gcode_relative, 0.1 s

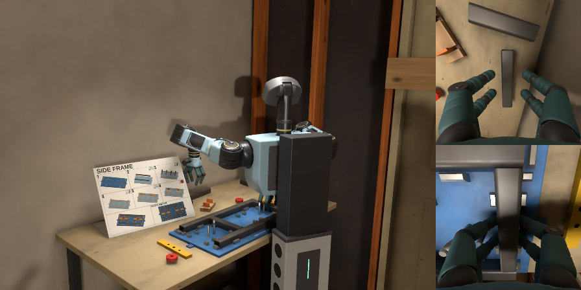R 232 -41 881, 0 0 -100, 42 -91 0, 25, tips 18 -20 130, 19 21 131, -19 21 131, -19 -21 130. L 572 221 946, 0 0 -100, 86 51 0, 42, tips 18 29 131, 19 -29 131, -19 -29 131, -19 30 131. Base. Camera -1319 858 1531, 91 -37 -19, -38 -93 1

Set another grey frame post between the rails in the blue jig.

T1 G91 G1 X0.0 Y0.0 Z0.0 A0.0 B0.0 C0.0 S9.9
T2 G91 G1 X2.4 Y-5.6 Z-6.8 A0.0 B0.0 C0.0 S42.4
